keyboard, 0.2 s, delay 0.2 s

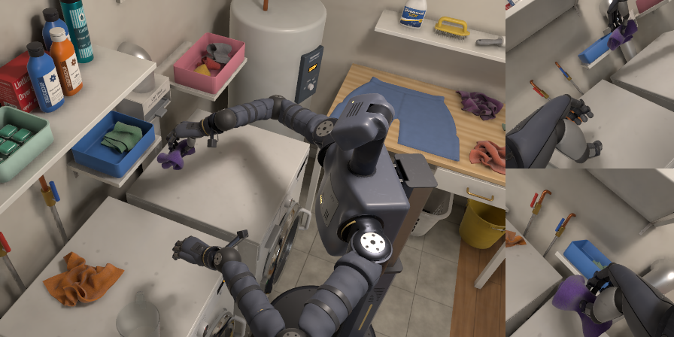R -198 1115 1181, -33 94 4, -94 -33 11, 17, tips 18 32 124, 21 65 125, 4 64 125, -13 59 122, -28 61 109. L -115 1202 803, -18 96 23, 79 28 -55, 45, tips 15 -17 124, 21 -77 125, 4 -77 125, -13 -78 122, -28 -79 109. Base. Camera 2224, 4 71 70, 100 -6 0

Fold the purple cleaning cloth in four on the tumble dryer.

R> d11 f39 w3 k1 l5 x15
